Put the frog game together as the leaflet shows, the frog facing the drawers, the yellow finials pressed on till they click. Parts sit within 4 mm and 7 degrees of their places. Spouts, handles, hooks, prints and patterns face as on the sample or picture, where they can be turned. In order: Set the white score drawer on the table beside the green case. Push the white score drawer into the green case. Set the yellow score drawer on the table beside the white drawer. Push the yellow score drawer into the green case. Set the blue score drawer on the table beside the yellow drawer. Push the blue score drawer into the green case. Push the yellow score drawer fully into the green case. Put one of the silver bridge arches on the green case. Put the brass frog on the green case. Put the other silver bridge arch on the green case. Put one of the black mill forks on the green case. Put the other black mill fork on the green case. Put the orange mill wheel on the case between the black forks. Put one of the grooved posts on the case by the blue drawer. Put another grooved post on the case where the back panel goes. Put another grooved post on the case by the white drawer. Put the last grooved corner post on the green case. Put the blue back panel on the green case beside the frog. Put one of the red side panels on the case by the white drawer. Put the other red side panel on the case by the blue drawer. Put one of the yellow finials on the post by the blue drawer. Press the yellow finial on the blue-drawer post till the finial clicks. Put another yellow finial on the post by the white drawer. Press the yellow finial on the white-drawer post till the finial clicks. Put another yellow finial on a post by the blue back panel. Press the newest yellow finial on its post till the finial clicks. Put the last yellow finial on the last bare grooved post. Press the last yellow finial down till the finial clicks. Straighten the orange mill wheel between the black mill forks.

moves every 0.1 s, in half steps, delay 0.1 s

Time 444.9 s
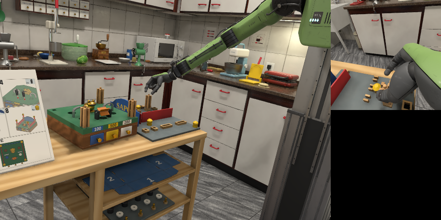C517 R488580593456578455430502571022t514521625i515573625m506543574r490540566e584498592

R500530497500500503500
R500526500500500503500
R500520500
R500512500
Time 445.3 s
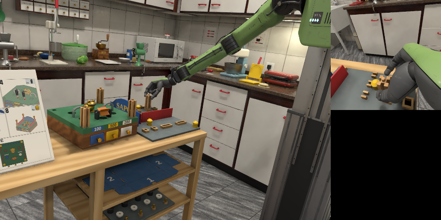C517 R488586593454577455430500572022t514521625i515573625m506543574r490540566e584506586

hold
hold
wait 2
Rt501506500i500496500
hold
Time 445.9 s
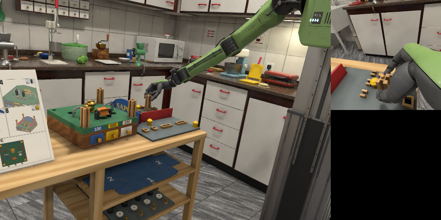C517 R488588593454576455430500572022t514521625i515573625m506543574r490540566e584508585

Ri500496500
Rt500505500i500496500
R500500500500500500500t500504500i500496500
Rt500505500i500496500
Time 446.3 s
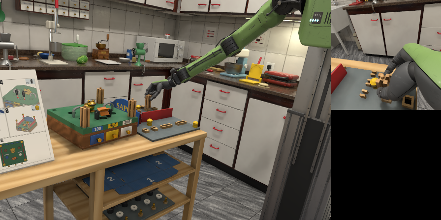C517 R488588593454576455430500572013t515527625i515568625m506543574r490540566e584508585

Rt500504500i500496500
Rt500501500i500499500
Rt501512496i502488496m500501499r500500499
Rt502524491i504477491m500500497r500500497
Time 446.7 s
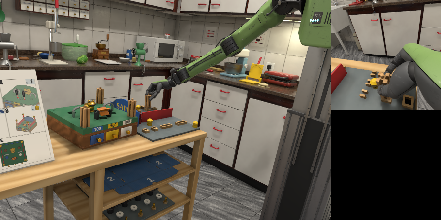C517 R488588593454576455430500572009t515531625i515566626m506543574r490540566e584508585

Rt503530487i505471488m500500497
Rm500500497r500500497
Rm500500497r500500497
Rm500500497
